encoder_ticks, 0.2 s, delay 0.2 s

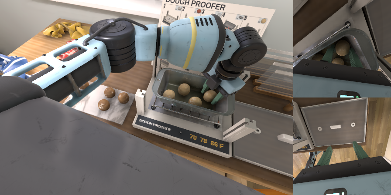R joints 107 77 -68 114 93 -100 26, 432 -412 214, 10 2 -100, 18 -98 0, 66. L joints 108 -3 -89 68 84 -89 31, 517 -74 93, 0 0 -100, -64 -77 0, 46. Torso joints 427. Base. Head 24 57. Camera 167 28 503, 50 22 -84, 40 -91 0
3271,2928,1278,3347,3101,914,2345,66,3282,2016,1040,2820,3002,1031,2396,46,427,0,0,2048,2319,2694

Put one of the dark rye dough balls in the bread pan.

3274,2928,1280,3347,3103,910,2346,66,3323,2025,1052,2838,3034,1006,2404,46,426,0,0,2048,2319,2693
